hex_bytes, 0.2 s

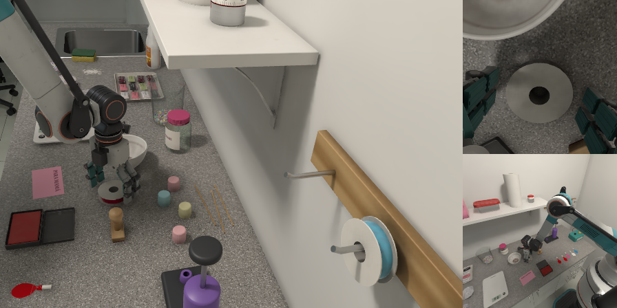R -247 712 825, 0 100 0, 88 0 -47, 104. Camera 738, 5 57 82, 100 -9 0

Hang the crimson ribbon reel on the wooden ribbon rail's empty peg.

7F980086E800800800227
